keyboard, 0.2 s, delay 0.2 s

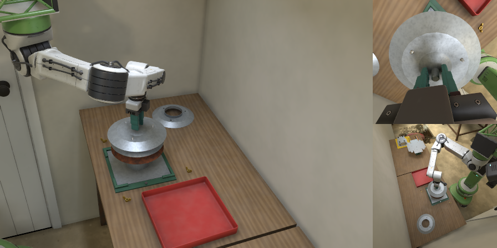R -138 842 1161, 0 100 0, -33 0 -94, 30. Base. Camera 1044, 4 58 81, 100 -6 0

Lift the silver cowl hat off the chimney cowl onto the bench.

> x30
